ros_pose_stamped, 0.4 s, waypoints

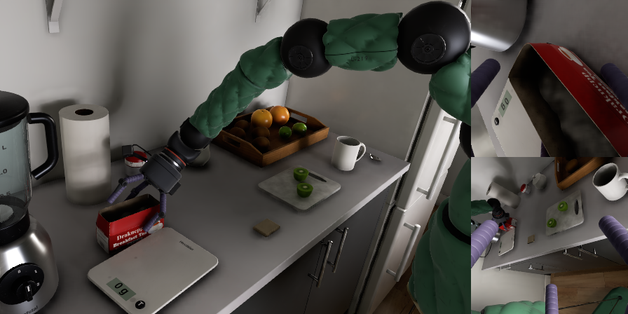R 455 -51 324, 30 88 -37, 86 -42 -29, 102. L 218 801 67, -51 59 -63, 86 33 -39, 102. Camera -505 648 594, 89 -9 -45, -5 -99 11
right_pose: {position: {x: 0.4549, y: -0.0507, z: 0.3245}, orientation: {x: -0.742, y: -0.368, z: -0.400, w: 0.392}}
right_gripper: {position: 0.1019}
left_pose: {position: {x: 0.2176, y: 0.8010, z: 0.0665}, orientation: {x: -0.574, y: -0.697, z: -0.072, w: 0.423}}
left_gripper: {position: 0.1019}

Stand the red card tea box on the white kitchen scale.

right_pose: {position: {x: 0.4549, y: -0.0506, z: 0.3244}, orientation: {x: -0.741, y: -0.368, z: -0.401, w: 0.393}}
left_pose: {position: {x: 0.2174, y: 0.8007, z: 0.0666}, orientation: {x: -0.574, y: -0.697, z: -0.072, w: 0.423}}
left_gripper: {position: 0.0818}
